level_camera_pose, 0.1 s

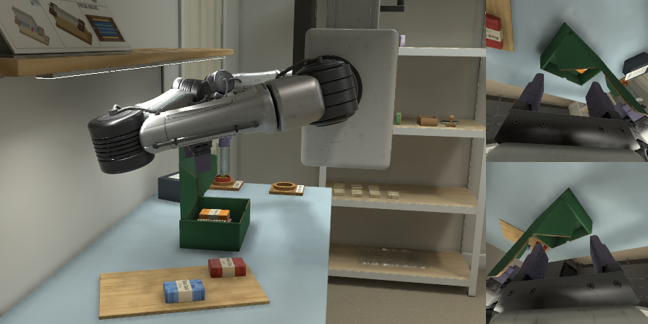R -76 285 1647, -3 94 -34, 60 29 75, 72. L -108 282 1357, 6 95 32, -40 -27 88, 72. Base. Camera 524, 0 21 98, 100 -2 0
R481571662497594466560529575072 L473571589506595532460473588072 B500500500

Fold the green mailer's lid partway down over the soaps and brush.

R478571668506590457568528568072 L470570586517591538451474583072
